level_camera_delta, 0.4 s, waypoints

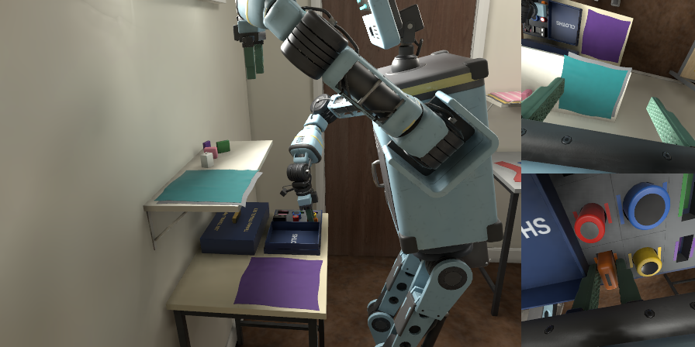R 149 713 1341, 20 98 -4, 18 1 98, 22. L -19 94 993, 0 100 0, -17 0 -99, 110. Base. Camera 751, -3 35 94, 100 8 0

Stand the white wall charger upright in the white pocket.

R500494500500500500510 L500500500
